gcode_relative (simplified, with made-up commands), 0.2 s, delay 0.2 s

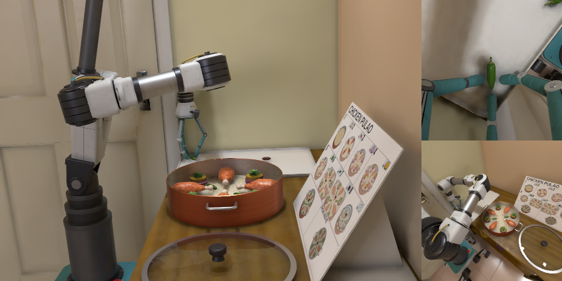R 344 222 18, 0 0 -100, -100 -4 0, 26, tips 0 -20 200, 17 10 200, -17 10 200. Base. Camera 564 -1601 549, -7 96 -25, 100 6 -7

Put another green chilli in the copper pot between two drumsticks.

G91 G1 X-0.2 Y-0.3 Z-0.1 A0.1 B0.2 C0.0 S26.0
